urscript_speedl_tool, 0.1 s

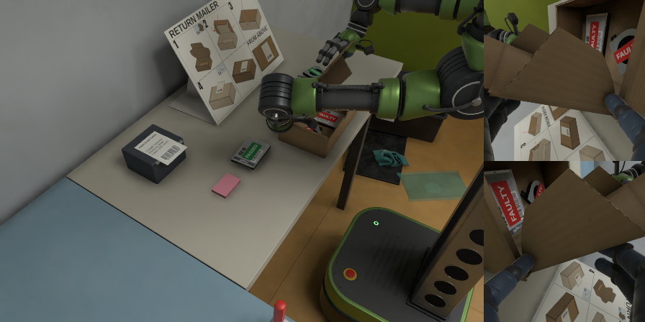R 226 633 975, -65 36 -67, -24 -93 -27, 68, tips 0 -43 145, 12 42 147, -12 42 147. L 127 622 806, 40 37 84, -30 92 -26, 96, tips 0 55 146, 12 -57 147, -12 -57 147. Base. Camera 758, -2 72 69, 100 3 0

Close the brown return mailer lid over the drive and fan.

speedl(in_tool([-0.017, -0.012, -0.032, -0.01, 0.01, -0.24]), a=5) # right
rq_move(56) # right
set_thumb([0.000, 0.000, 0.000]) # right
set_index([0.000, 0.000, 0.000]) # right
set_middle([0.000, 0.000, 0.000]) # right
speedl(in_tool([-0.015, -0.013, 0.034, 0.00, 0.03, 0.25]), a=5) # left
rq_move(17) # left
set_thumb([0.000, 0.010, -0.005]) # left
set_index([0.000, -0.001, -0.010]) # left
set_middle([0.000, 0.000, 0.000]) # left
set_base([0.000, 0.000, 0.00])
